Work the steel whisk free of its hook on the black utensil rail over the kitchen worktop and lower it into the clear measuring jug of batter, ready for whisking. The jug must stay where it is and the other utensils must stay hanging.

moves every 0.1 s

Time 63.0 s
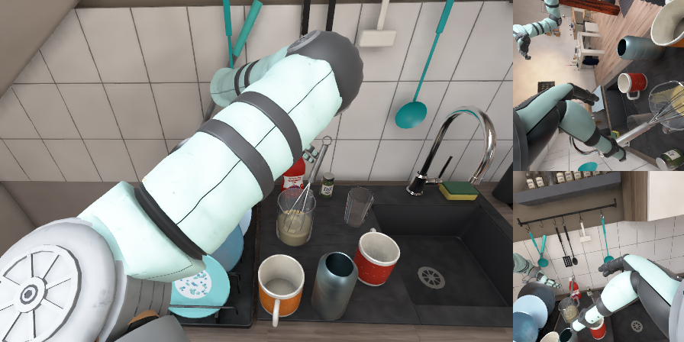C538 R589534289427553543544489589081t513490603i518589604m503590605e621563194 L522586381550578537437504577080t512510603i518413605m504411606e517526325

hold
hold
hold
L499498499
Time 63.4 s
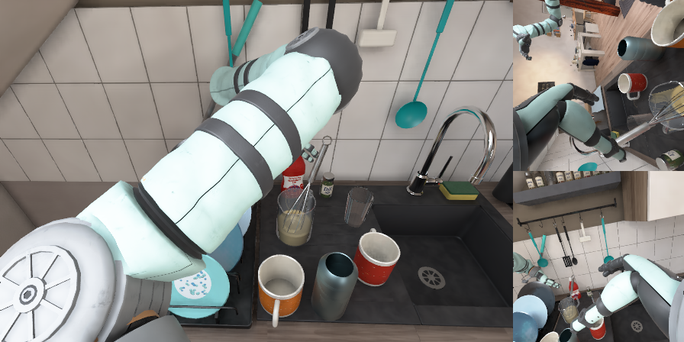C538 R589534289427553543544489589081t513490603i518589604m503590605e621563194 L522586381550579536437504578080t512510603i518413605m504410606e517525325

hold
hold
hold
hold
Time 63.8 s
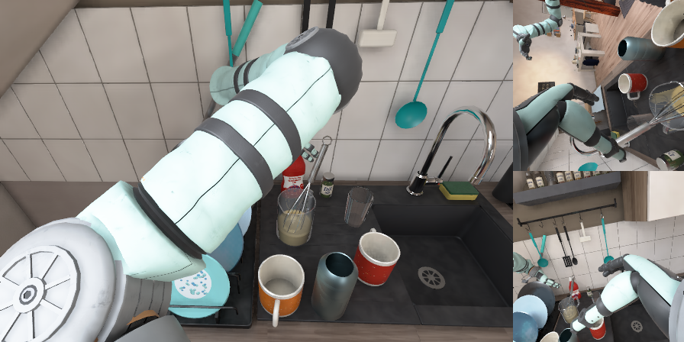C538 R589534289427553543544489589081t513490603i518589604m503590605e621563194 L522586381550579537437504578080t512510603i518413605m504410606e517525325

hold
hold
hold
hold
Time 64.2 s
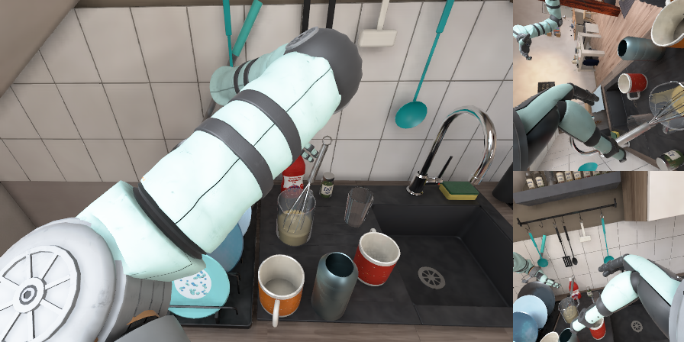C538 R589534289427553543544489589081t513490603i518589604m503590605e621563194 L522586381550579536437504578080t512510603i518413605m504410606e517525325

hold
hold
hold
hold
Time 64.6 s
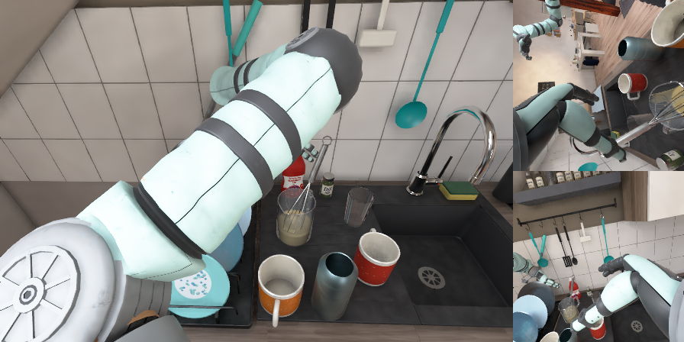C538 R589534289427553543544489589081t513490603i518589604m503590605e621563194 L522586381550579536437504578080t512510603i518413605m504410606e517525325

done
